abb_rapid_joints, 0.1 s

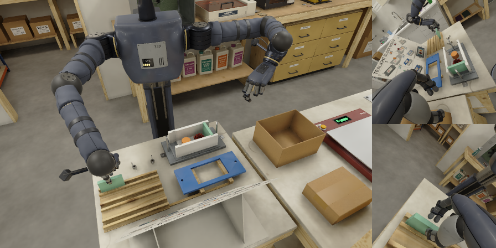R joints 93 16 -119 46 -59 108 14, 570 -220 81, 0 0 -100, -98 -20 0, 18, tips 15 31 125, 24 63 125, 6 65 125, -10 41 66, -22 39 60. L joints 87 96 -77 116 119 -71 -42, 389 371 224, 0 0 -100, -51 86 0, 37, tips 15 -21 125, 23 -73 125, 6 -73 125, -10 -40 66, -22 -39 60. Torso joints 740. Base. Camera 1110 -3 774, -74 10 -67, 17 98 -4
T_ROB_R: MoveAbsJ [92.5,15.6,-118.7,45.6,-59.1,108.0,14.3], vmax, fine, tool0;
T_ROB_R: g_MoveTo 18.2;
T_ROB_R: Set_thumb [15.0,30.8,124.6];
T_ROB_R: Set_index [23.9,63.5,125.4];
T_ROB_R: Set_middle [5.8,64.5,125.1];
T_ROB_R: Set_ring [-9.8,40.6,65.9];
T_ROB_R: Set_little [-21.5,39.0,59.6];
T_ROB_L: MoveAbsJ [87.4,96.1,-76.6,115.8,118.9,-70.8,-41.6], vmax, fine, tool0;
T_ROB_L: g_MoveTo 37.0;
T_ROB_L: Set_thumb [14.9,-20.6,124.5];
T_ROB_L: Set_index [23.2,-72.6,125.5];
T_ROB_L: Set_middle [5.9,-72.7,125.4];
T_ROB_L: Set_ring [-9.8,-40.4,65.7];
T_ROB_L: Set_little [-21.6,-39.2,59.5];
Set_torso [739.8];
Set_base [0.0,0.0,0.0];

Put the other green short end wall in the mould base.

T_ROB_R: MoveAbsJ [91.2,15.0,-118.8,44.3,-59.5,107.3,13.6], vmax, fine, tool0;
T_ROB_R: g_MoveTo 9.3;
T_ROB_R: Set_thumb [15.0,35.8,124.6];
T_ROB_R: Set_index [23.9,58.5,125.4];
T_ROB_R: Set_middle [5.8,59.5,125.1];
T_ROB_R: Set_ring [-9.8,40.5,65.0];
T_ROB_R: Set_little [-21.3,39.0,59.8];
T_ROB_L: g_MoveTo 36.8;
T_ROB_L: Set_thumb [15.1,-21.1,124.5];
T_ROB_L: Set_index [22.9,-72.5,125.5];
T_ROB_L: Set_middle [5.9,-72.8,125.4];
T_ROB_L: Set_ring [-9.9,-40.6,65.4];
T_ROB_L: Set_little [-21.4,-39.3,59.6];
